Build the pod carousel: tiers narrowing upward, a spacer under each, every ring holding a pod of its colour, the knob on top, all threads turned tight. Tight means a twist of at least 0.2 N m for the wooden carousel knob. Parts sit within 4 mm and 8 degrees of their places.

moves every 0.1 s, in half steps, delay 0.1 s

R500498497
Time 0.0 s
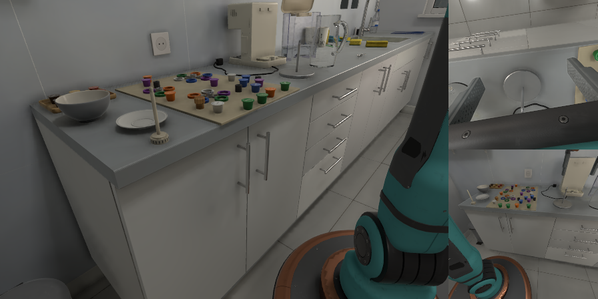C528 R599502481500600500438500422110

E498510
E491535
E483570
E475603
E470622
E470623
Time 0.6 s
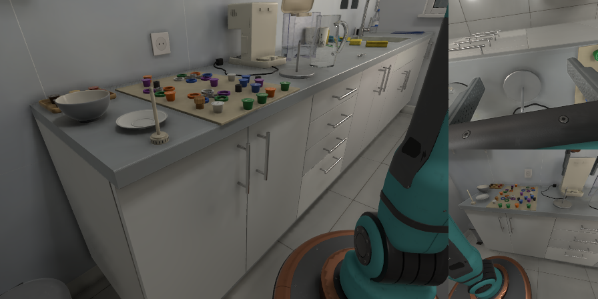C528 R599502481500600500438500422110

E475604
E483569
hold
hold
hold
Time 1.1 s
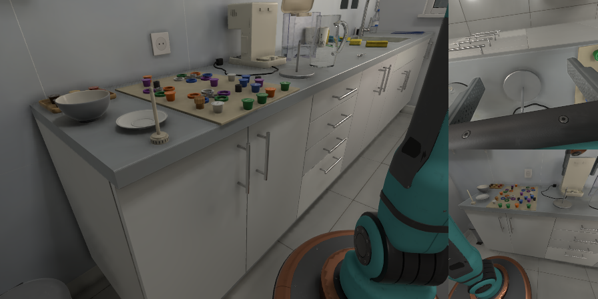C528 R599502481500600500438500422110

hold
hold
hold
R489498496499496498460
R475502497498492497460
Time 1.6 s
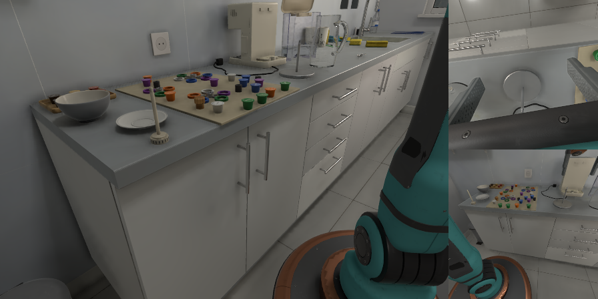C528 R599502481500600500438500422110

R446516497495484494460
R420532498494476489460
R394550499492466486463
R377564498491462484500
R369570498491458482500
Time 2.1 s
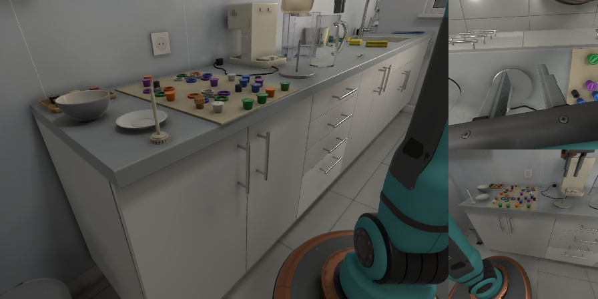C528 R587507481506600497449500414033

R365574496492458482500
R364576496493456481500
R364578497494458481500
R365578498495458481500
R366576498494458481500
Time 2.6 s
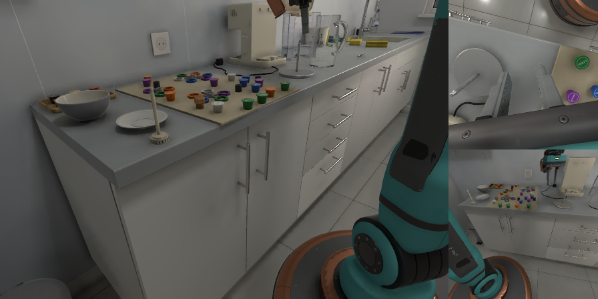C528 R562521481520598495474501403033

R366576497497458480500
R367578498496458480500
R375576497500460482500
R388570498501464484500
R414558497502472488500
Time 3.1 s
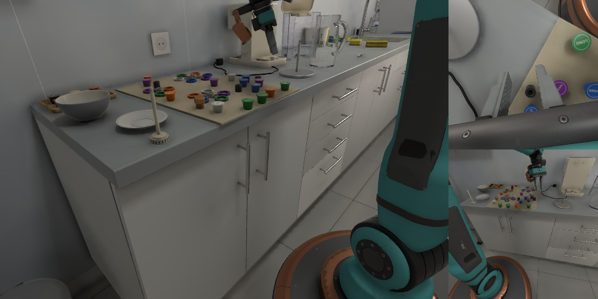C528 R537536482534594500501500400033

R440544496500482492500
R466526498500490496500
R484512496
hold
hold
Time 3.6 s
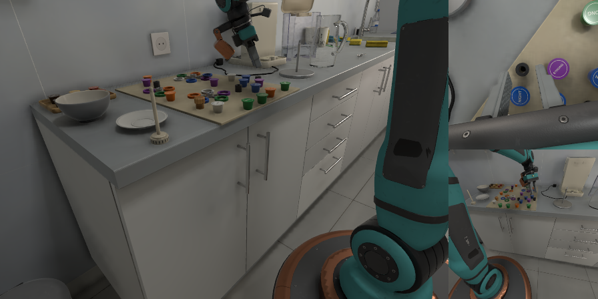C528 R527544481538592504511500401033

hold
hold
hold
hold
R502494496
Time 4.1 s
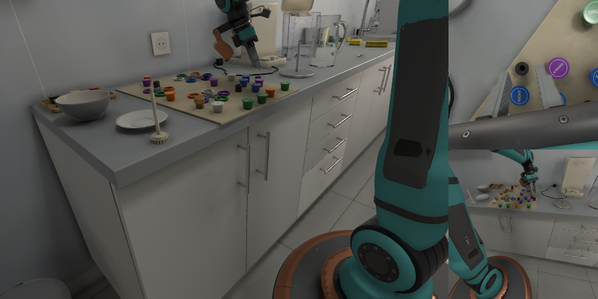C528 R527544481538592504512500401033

hold
hold
R504504500
R508516503
R509534505
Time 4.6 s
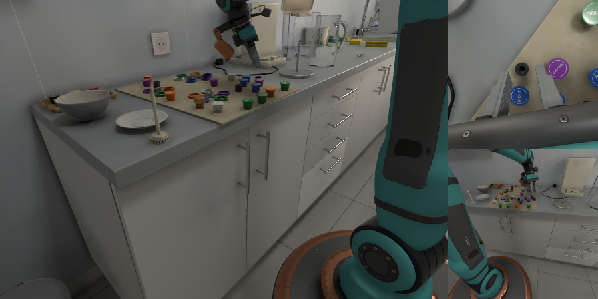C528 R528544481538592504511500401033

R509550505
R506556503
R504554500
R502540498
R500526498
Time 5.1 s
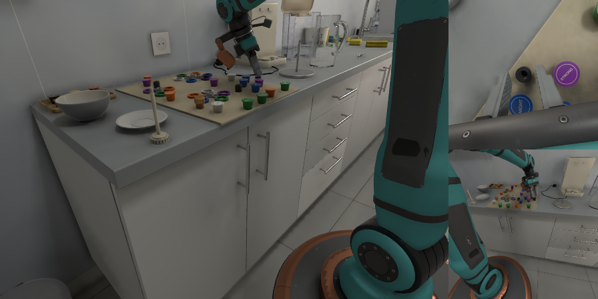C528 R529553483538592504511500401033

R500512498
hold
hold
R500498496500500500486
hold
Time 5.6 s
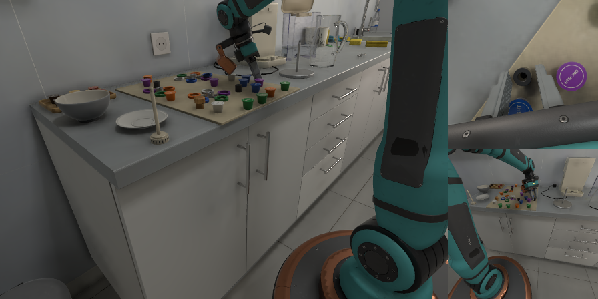C528 R529556483538592504511500401033

R500500498
R500500498
hold
hold
R502490498
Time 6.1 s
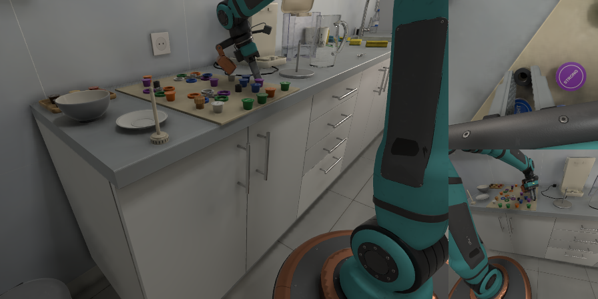C528 R529556482538592504511500401021

R504478500500498500500
R517458512500494500500
R533438524500488500500
R555424541502480500500
R573416555502472500500
